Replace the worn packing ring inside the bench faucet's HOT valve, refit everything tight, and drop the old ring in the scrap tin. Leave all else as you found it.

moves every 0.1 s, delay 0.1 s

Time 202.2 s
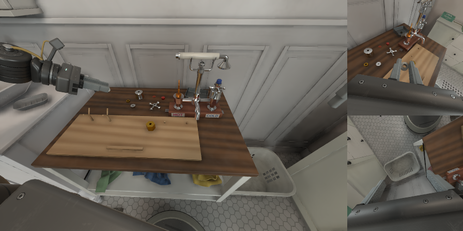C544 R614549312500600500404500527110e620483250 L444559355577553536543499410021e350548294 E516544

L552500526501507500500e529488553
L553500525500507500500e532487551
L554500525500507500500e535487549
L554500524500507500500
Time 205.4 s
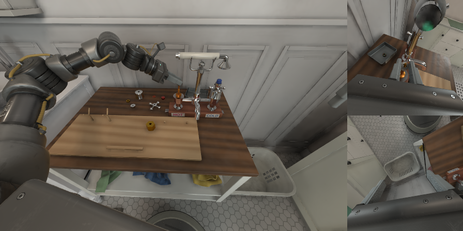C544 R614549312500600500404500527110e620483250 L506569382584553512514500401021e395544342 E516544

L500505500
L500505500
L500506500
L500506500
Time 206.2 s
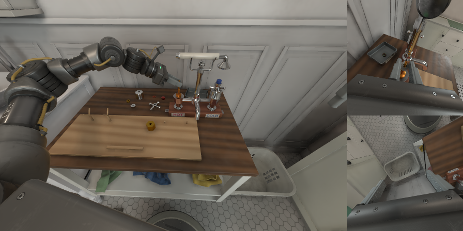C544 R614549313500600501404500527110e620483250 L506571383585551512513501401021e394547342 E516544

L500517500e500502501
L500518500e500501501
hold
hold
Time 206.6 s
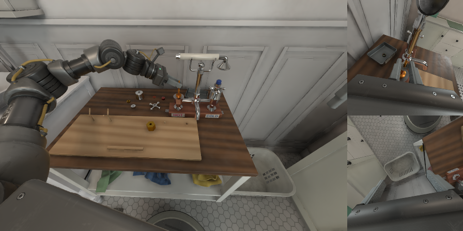C544 R614550313500600501404500527110e620483251 L506572383586550512513501401021e394547342 E516544

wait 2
L501518500
L501522500
L501526500
L500527500
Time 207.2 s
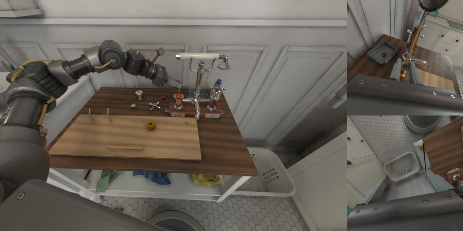C544 R614549313500600501404500527110e620483251 L506573383586550512513501401021e394548342 E516544

L500527500
L500527500
L501527500
L501527500
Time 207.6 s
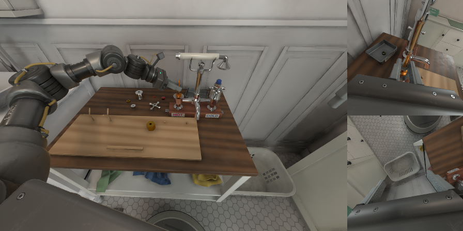C544 R614549313500600501404500527110e620483251 L506578383586550512513501401021e393551342 E516544

L501528500
L500528500
L500527500
L500525500
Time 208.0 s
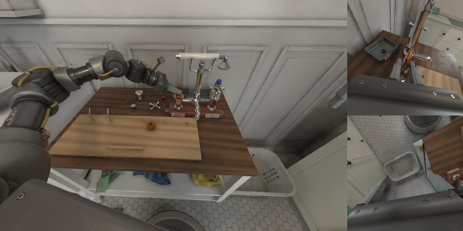C544 R614549313500600501404500527110e620483251 L506581383586550512513501401021e393552342 E516544

hold
hold
hold
L500524500
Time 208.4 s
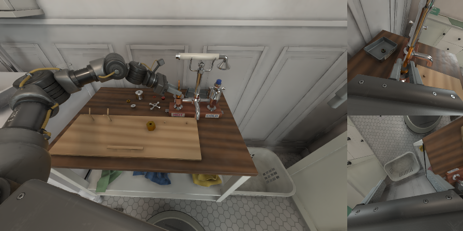C544 R614549313500600501404500527110e620483251 L506583383586550512513501401021e393554342 E516544

L501526500
hold
hold
hold
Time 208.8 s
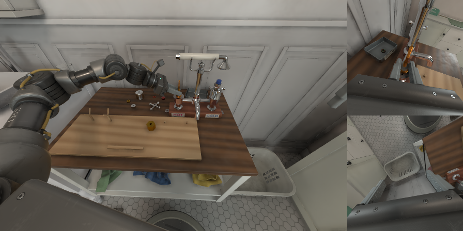C544 R614549313500600501404500527110e620483251 L506583384586549512513502401021e393554343 E516544

L500513500
L499503499497500505513
L499501499
hold
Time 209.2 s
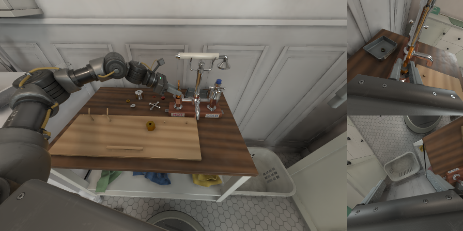C544 R614550312500600500404500527110e620483250 L506583382585552511513500401025e393552341 E516544

hold
L500498500
L501493501
L501485501
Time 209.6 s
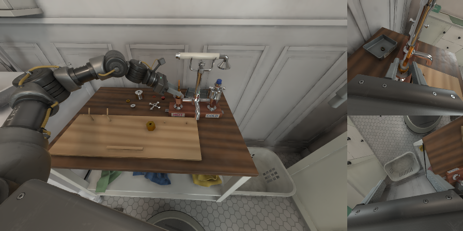C544 R614549312500600500404500527110e620483250 L506583382584553511513499401034e394552342 E516544

L500471500
L500458499
L499453500
L496456501
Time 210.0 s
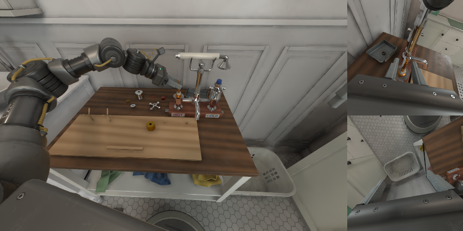C544 R614549312500600500404500527110e620483250 L506568382584553511513500401034e395544342 E516544

L484470505
L470482509500501500500e484489490
L455494513e475494485
L446500516500501500500
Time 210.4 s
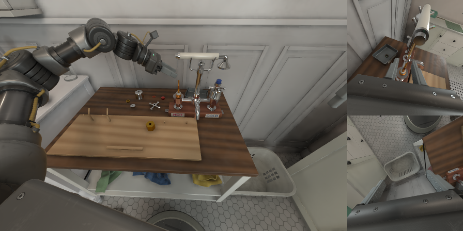C544 R614549312500600500404500527110e620483250 L498560385584553510512499401034e392540340 E516544

L442504517500502500500
L442507517
L442510517500502500500
L443512516
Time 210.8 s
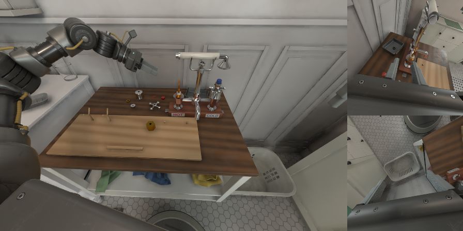C544 R614549312500600500404500527110e620483250 L473562392585553508510499400034e381539333 E516544

L444516516500502500500
L446520516
L448526516500502501500
L451530514500502501500
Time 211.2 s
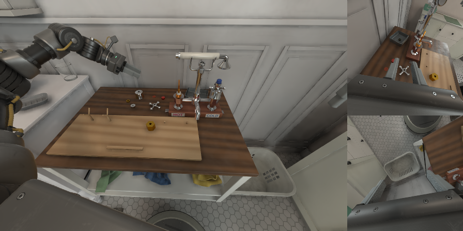C544 R614549312500600500404500527110e620483250 L452569398585553506508500400034e377540330 E516544

L455537513
L460543511500501500500
L467549509500502500500
L474552507
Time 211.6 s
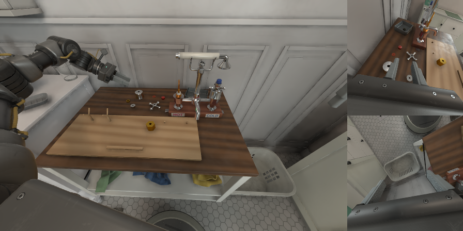C544 R614549312500600500404500527110e620483250 L436584402585552504505500400034e379542331 E516544

L482554505500501501500
L489550503500501501500
L494539501
L498525500
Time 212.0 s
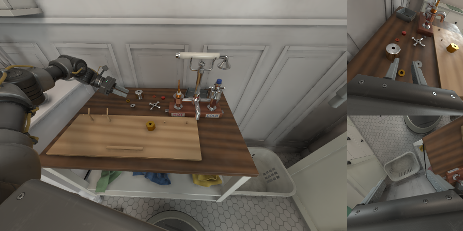C544 R614549312500600500404500527110e620483250 L431602404585553503504499400034e381548334 E516544

L500512500
hold
hold
hold
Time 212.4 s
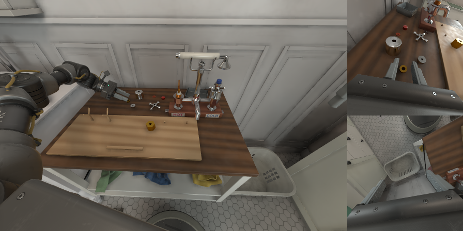C544 R614549312500600500404500527110e620483250 L431607404585553503504499400034e382552335 E516544

L500504500501500500500
L500508500
L500512499
L500512500
L500508500
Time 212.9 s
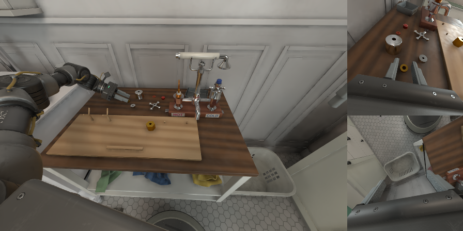C544 R614549312500600500404500527110e620483250 L431609404585553503504500400034e382553334 E516544

L500503500
hold
L500500499500500500475
hold
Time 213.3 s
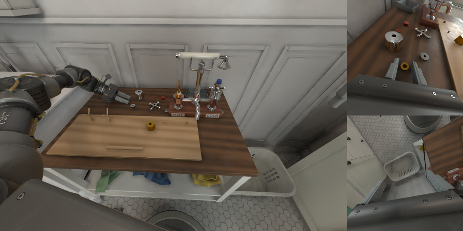C544 R614549312500600500404500527110e620483250 L431611404585553503504500400034e382555334 E516544

L500500500
hold
hold
hold
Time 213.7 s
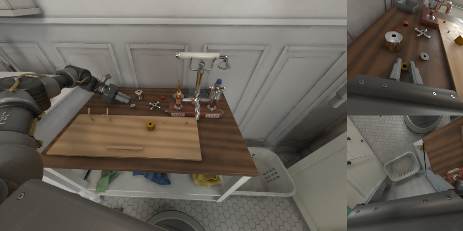C544 R614549312500600500404500527110e620483250 L431611404585553503504500400020e382555335 E516544

L500493500
L500484500
L502468499
L505455498500499500500
L511445497
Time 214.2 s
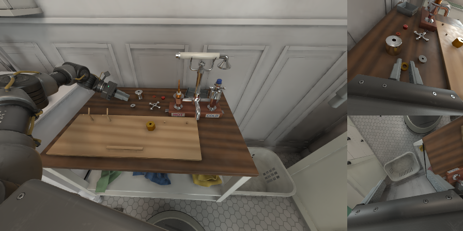C544 R614549312500600500404500527110e620483250 L431606404585553503504500400020e381551334 E516544

L517443495500499500500
L525444493500499500500
L531448491
L539453489500498500500
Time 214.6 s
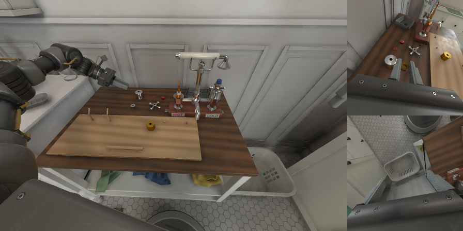C544 R614549312500600500404500527110e620483250 L437585402584553505505500400020e378542331 E516544

L544458487
L549465486500498499500
L553470485
L555477484500498499500
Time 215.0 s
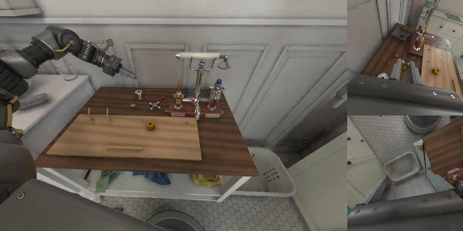C544 R614549312500600500404500527110e620483250 L453568398584554507508500400020e377539329 E516544

L557482483
L558486483500498500500
L559489483
L559492483500499500500
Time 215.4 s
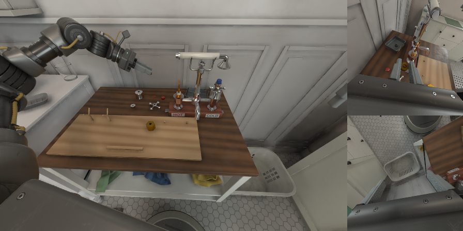C544 R614549312500600500404500527110e620483250 L475561391584553509510500400020e381539333 E516544

L558495483500499499500
L555499484
L548503486500499500500
L533509490500499500500
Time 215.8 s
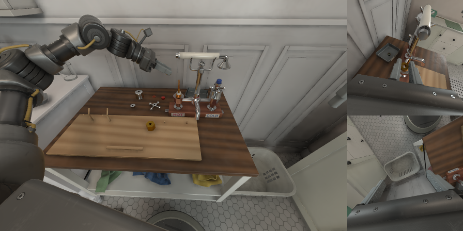C544 R614549312500600500404500527110e620483250 L497558385584553510511500401020e391539339 E516544

L518512494
L505509498
hold
hold
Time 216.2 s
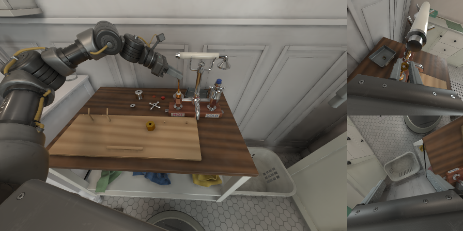C544 R614549312500600500404500527110e620483250 L506562382584553511512500401020e396541342 E516544

hold
hold
L500501500
L500502501
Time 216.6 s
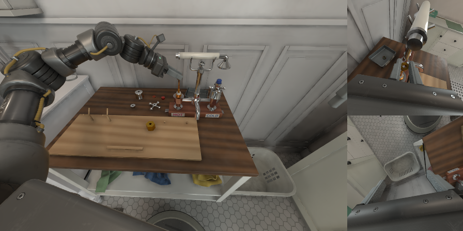C544 R614549312500600500404500527110e620483250 L506562382584553511512500401020e396541342 E516544

L500503501
L500504500
L500505500
L500506500
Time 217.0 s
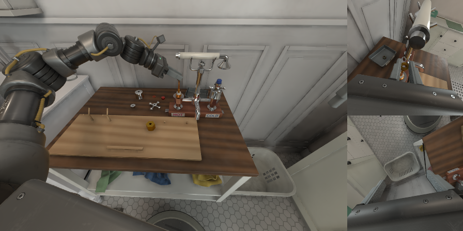C544 R614549312500600500404500527110e620483250 L506564382584553510512500401020e396542342 E516544

L500506500
L500507500
L500506500
L500506500
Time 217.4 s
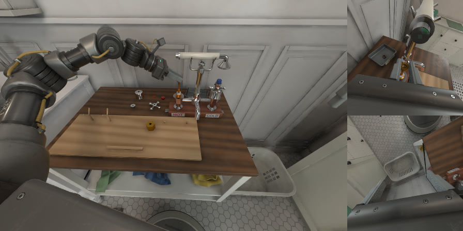C544 R614549312500600500404500527110e620483250 L506566383584553510512500401020e396543342 E516544

L500505500
L500506500
L500506500
L499507499
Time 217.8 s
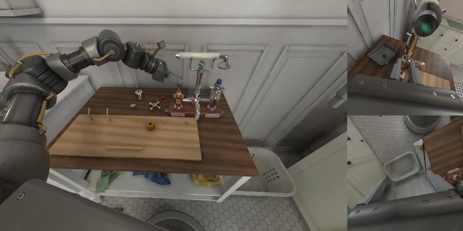C544 R614549312500600500404500527110e620483250 L506568383584553511512500401020e396544342 E516544

L499506499
L500506500
L500506500
L500506500
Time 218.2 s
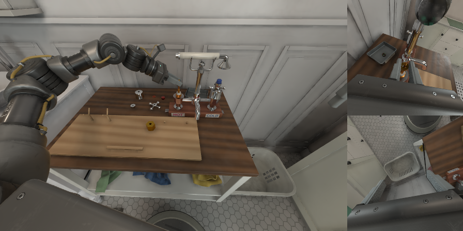C544 R614549312500600500404500527110e620483250 L506570382584553511512500401020e395545342 E516544

L500505500
L500505500
L500506500
L500506500
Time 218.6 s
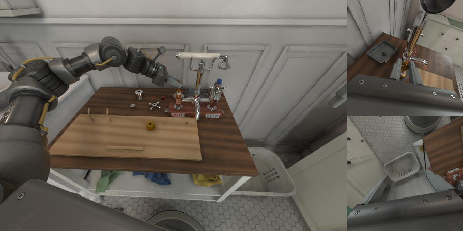C544 R614549312500600500404500527110e620483250 L506573383584553510512500401020e395547342 E516544

L500506500
L500506499
L500506499
L500506499
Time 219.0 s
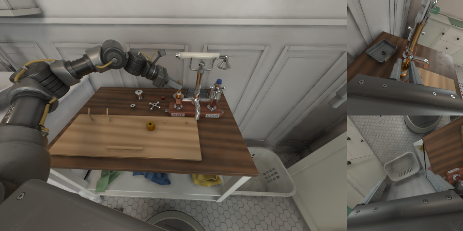C544 R614549312500600500404500527110e620483250 L506575383584553511512500401020e395548342 E516544

L500506500
L500506500
L500506500
L500506500
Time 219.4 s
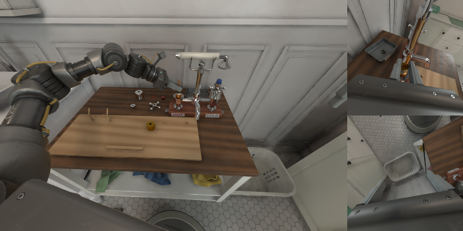C544 R614549312500600500404500527110e620483250 L506577383584553510512500401020e395549342 E516544

L500506500
L500506500
hold
L500502500
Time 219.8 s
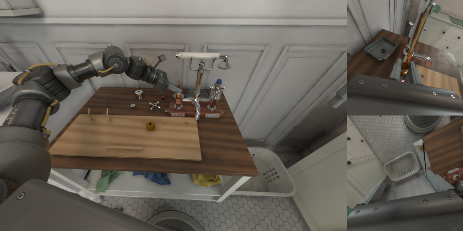C544 R614549312500600500404500527110e620483250 L506580383584553510512500401020e395551342 E516544

hold
hold
L500502500500499501513
hold
hold
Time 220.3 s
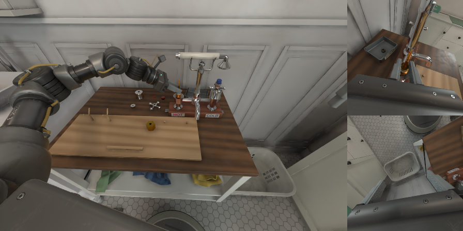C544 R614549312500600500404500527110e620483250 L506580383584553511513501401027e395551342 E516544

hold
hold
hold
L500496499
L500490500
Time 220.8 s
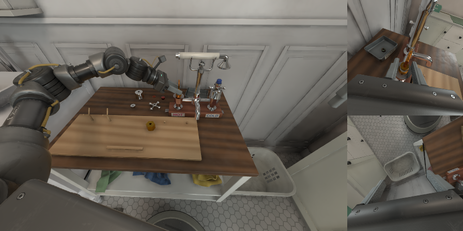C544 R614549312500600500404500527110e620483250 L506581383584554511513500401033e395551342 E516544

L500478500
L501463500
L500456498500501500500e502473499
L498458496
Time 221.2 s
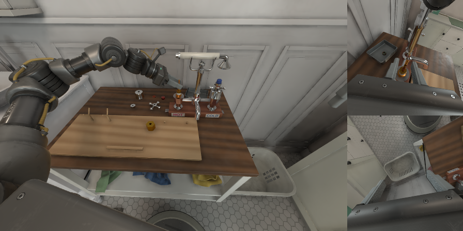C544 R614549312500600500404500527110e620483250 L506568382584553511513500401033e396544342 E516544

L489469490500501500520
L478482479
L467495469499501500500
L461502461500502500500
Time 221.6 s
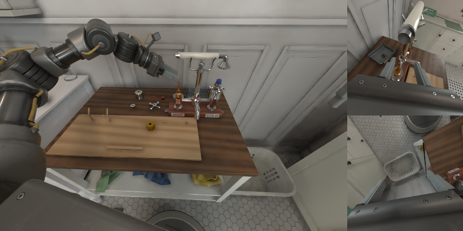C544 R614549312500600500404500527110e620483250 L501560377584553510512500401053e392540340 E516544

L459510459
L460518459500503500500
L463527462
L466535464499503500500
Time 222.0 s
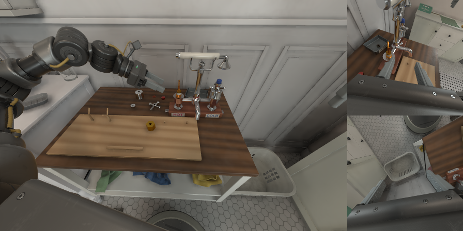C544 R614549312500600500404500527110e620483250 L484566360584553508509501400053e372545326 E516544

L471543470499503500500
L477551477
L484554484500503500500e483518480
L490554489e490516485
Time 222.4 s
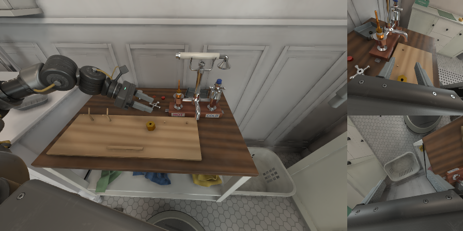C544 R614549312500600500404500527110e620483250 L475584350584553505506500400053e362553315 E516544

L494544494e495513494
L498532497500501500500e498508496
L499518499e500505500
hold
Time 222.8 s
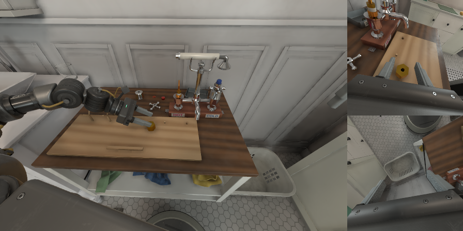C544 R614549312500600500404500527110e620483250 L473598349585553504504500400053e360557313 E516544

hold
hold
L500504500
L500509501499500500500
L500516501
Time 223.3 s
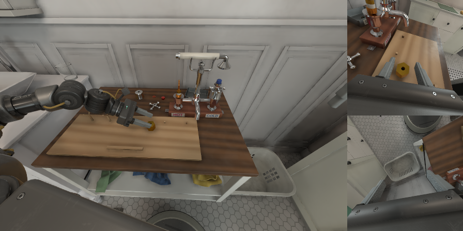C544 R614549312500600500404500527110e620483250 L473599349585553504504500400053e360558313 E516544

L500520500
L500519499
L500514500
hold
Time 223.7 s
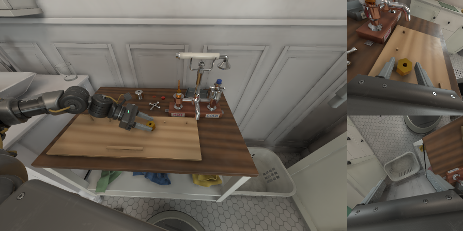C544 R614549312500600500404500527110e620483250 L473606349585553503504499400053e361560313 E516544

L500503500
hold
L500500500500500500467
hold
hold
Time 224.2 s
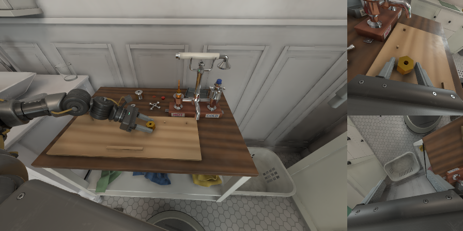C544 R614549312500600500404500527110e620483250 L473608349585553503504499400053e361561314 E516544

hold
hold
hold
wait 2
L500493499
